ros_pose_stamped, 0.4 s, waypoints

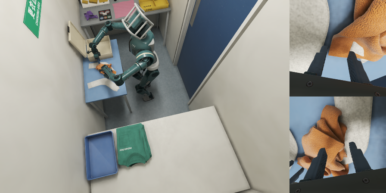R 542 -122 93, 0 29 -96, -1 -96 -29, 44. L 448 92 37, -6 -7 -100, -63 -77 10, 40. Base. Camera 222 1063 1505, -7 -39 -92, -97 24 -3
right_pose: {position: {x: 0.5416, y: -0.1217, z: 0.0927}, orientation: {x: -0.989, y: 0.005, z: 0.002, w: 0.146}}
right_gripper: {position: 0.0440}
left_pose: {position: {x: 0.4475, y: 0.0917, z: 0.0368}, orientation: {x: 0.940, y: -0.339, z: -0.017, w: 0.045}}
left_gripper: {position: 0.0396}
base: {forward: 0.0000, left: 0.0000, turn_left: 0.000}

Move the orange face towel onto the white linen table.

right_pose: {position: {x: 0.5427, y: -0.1141, z: 0.0630}, orientation: {x: -0.989, y: 0.005, z: 0.001, w: 0.147}}
left_pose: {position: {x: 0.4468, y: 0.0902, z: 0.0159}, orientation: {x: 0.940, y: -0.339, z: -0.017, w: 0.045}}
base: {forward: 0.0002, left: 0.0000, turn_left: 0.000}
